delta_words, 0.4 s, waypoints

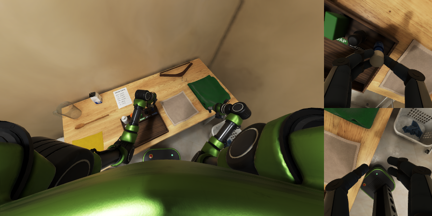R 385 739 314, 12 98 17, 82 0 -58, 36, tips 0 -27 145, 12 26 146, -12 26 146. L -85 812 419, -3 100 -4, 66 5 75, 15, tips 0 17 144, 12 -15 146, -12 -16 146. Base. Camera 942, 0 90 44, 100 0 0

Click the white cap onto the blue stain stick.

R right 0 ccw 1 open 1t500499500i500501500m500501500 L left 1 down 9 away 2 tipaway 0 close 14t500473486i500524489m500521491 B500501500
